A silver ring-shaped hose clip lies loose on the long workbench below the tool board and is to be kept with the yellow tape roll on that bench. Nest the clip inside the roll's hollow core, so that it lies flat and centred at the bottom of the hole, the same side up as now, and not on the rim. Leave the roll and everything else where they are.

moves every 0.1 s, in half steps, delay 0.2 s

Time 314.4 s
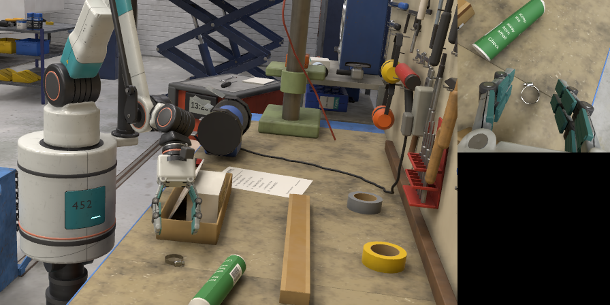C516 R480632570510579439401500485070e432492652

hold
R502506500500500500460
R506516499500500500460
R511524496500502500460
R513528493500502500460
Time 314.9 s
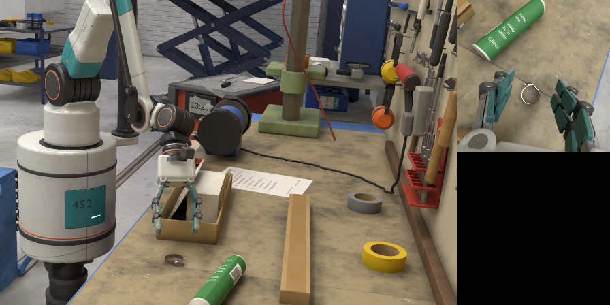C516 R481633569509579439401500485064e434494651

R513530495500500500482
R510532498
R505528497
R502524498
R500518500
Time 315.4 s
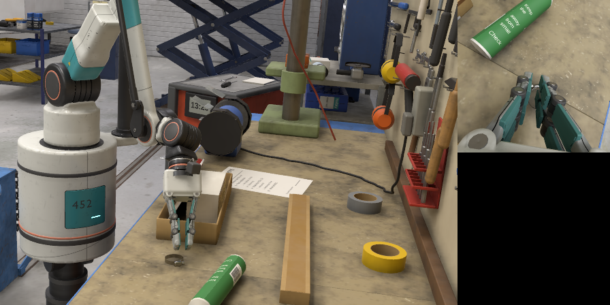C516 R485642568509579439401500486014e441501645

R500512500
R498508500
R496506501
hold
hold
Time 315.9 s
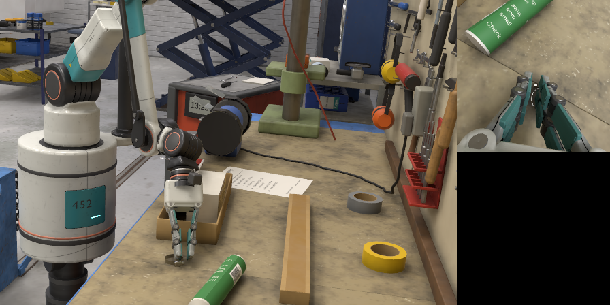C516 R485647568509579439401500485014e443504643

R496502501502500502493
R496502501502500502493
R496502501500500500493
R496500499500500500494
hold
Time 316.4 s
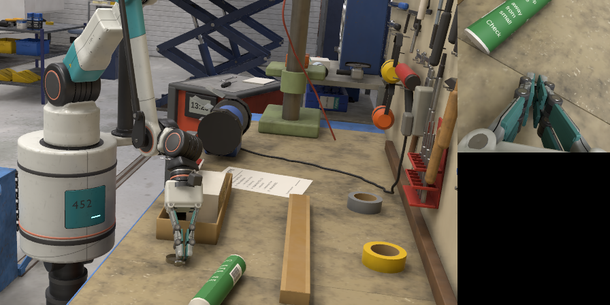C516 R485647568509579439401500485004e443504643

hold
hold
hold
R498490500
R500476500
